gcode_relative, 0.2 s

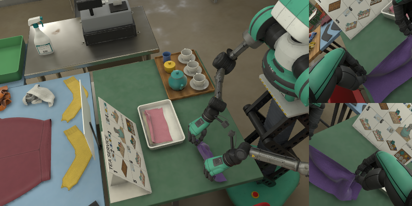R 454 66 78, 1 8 -100, 99 16 2, 0, tips 16 42 123, 21 55 125, 4 54 124, -12 50 121, -28 52 109. L 451 233 78, 3 -7 -100, -99 16 -4, 0, tips 13 -33 124, 20 -45 124, 5 -45 124, -13 -47 122, -28 -49 110. Base. Camera 759 861 1282, -10 -67 -73, -97 22 -7

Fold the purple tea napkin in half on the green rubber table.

T1 G91 G1 X8.7 Y0.6 Z-9.4
T2 G91 G1 X9.1 Y0.1 Z-8.9
